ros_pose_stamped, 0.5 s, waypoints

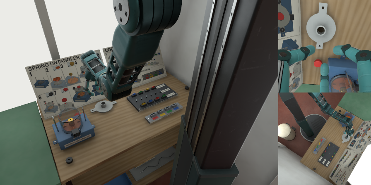R 306 -452 141, 0 0 -100, -12 99 0, 42, tips 0 -31 152, 25 14 151, -25 14 151. Base. Camera 107 386 759, -3 -80 -60, -100 4 0
pose: {position: {x: 0.3060, y: -0.4515, z: 0.1413}, orientation: {x: 0.063, y: -0.998, z: -0.001, w: 0.002}}
gripper: {position: 0.0421}
thumb: {thumb_x: 0.0000, thumb_y: -0.0307, thumb_z: 0.1518}
index: {index_x: 0.0250, index_y: 0.0144, index_z: 0.1514}
middle: {middle_x: -0.0247, middle_y: 0.0142, middle_z: 0.1512}
base: {forward: 0.0000, left: 0.0000, turn_left: 0.000}

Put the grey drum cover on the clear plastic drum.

pose: {position: {x: 0.2895, y: -0.4802, z: 0.1112}, orientation: {x: 0.026, y: -1.000, z: 0.005, w: 0.001}}
gripper: {position: 0.0475}
thumb: {thumb_x: 0.0000, thumb_y: -0.0318, thumb_z: 0.1525}
index: {index_x: 0.0277, index_y: 0.0165, index_z: 0.1525}
middle: {middle_x: -0.0276, middle_y: 0.0161, middle_z: 0.1524}
base: {forward: -0.0002, left: 0.0000, turn_left: 0.000}
